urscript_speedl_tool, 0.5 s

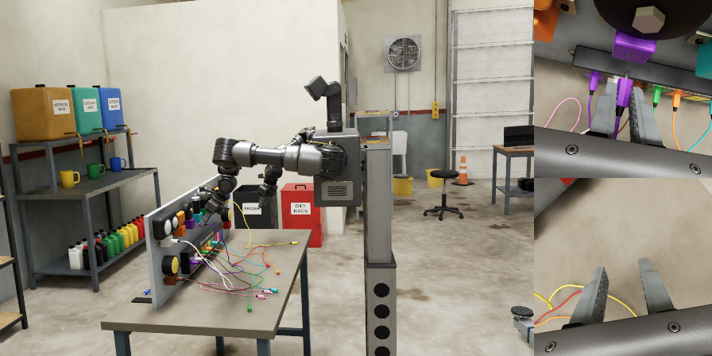R -54 580 2465, -33 91 26, 62 0 78, 33. L -305 530 1979, -57 81 12, 20 0 98, 15. Base. Camera 1584, -1 17 98, 100 5 0

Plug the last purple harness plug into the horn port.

speedl(in_tool([0.000, 0.000, 0.000, 0.00, 0.00, 0.00]), a=5) # right
rq_move(178) # right
speedl(in_tool([0.004, 0.002, 0.002, 0.00, 0.00, 0.00]), a=5) # left
rq_move(237) # left
set_base([0.000, 0.000, 0.000])
